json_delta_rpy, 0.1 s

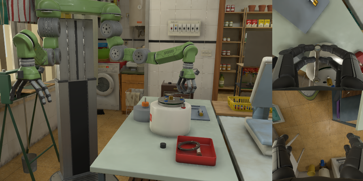R 505 -375 229, 0 0 -100, 76 66 0, 126, tips 19 -85 140, 18 85 140, -18 85 140, -18 -85 140. L 549 457 181, -1 -4 -100, 100 1 -1, 13, tips 19 14 130, 18 -15 130, -18 -12 130, -18 10 130. Base. Camera 1631 -488 503, -85 48 -21, 49 87 1

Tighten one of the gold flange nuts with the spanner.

{"left": {"position": {"x": 5.5, "y": -0.5, "z": 0.1}, "rotation": {"roll": -0.4, "pitch": -0.3, "yaw": -2.3}, "grip": 0.00}}
